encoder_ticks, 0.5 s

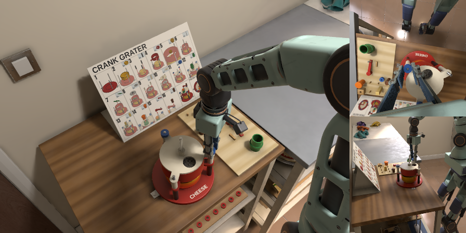R joints 43 11 35 124 -9 48 152, 388 -72 166, -1 0 -100, -42 91 0, 24. Torso joints 396. Base. Camera 48 268 889, 54 -35 -77, -59 -81 -5
2542,2171,2446,3461,1949,2593,3782,24,396,0,0,2048

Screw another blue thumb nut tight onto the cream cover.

2580,2179,2488,3462,1935,2589,3404,39,396,0,0,2048
